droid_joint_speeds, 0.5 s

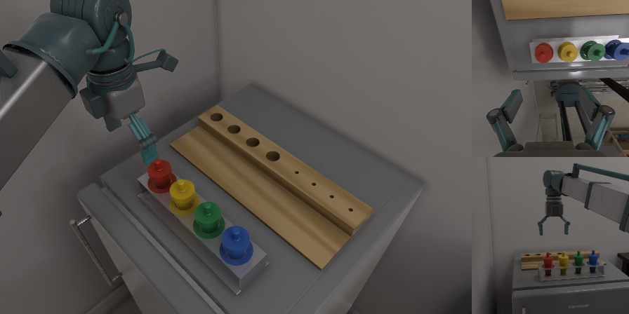R joints -22 104 124 126 0 -104 22, 689 258 219, -1 0 -100, 0 -100 0, 96. Torso joints 637. Camera 516 -172 652, 47 49 -74, 71 -70 -1

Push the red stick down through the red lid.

done
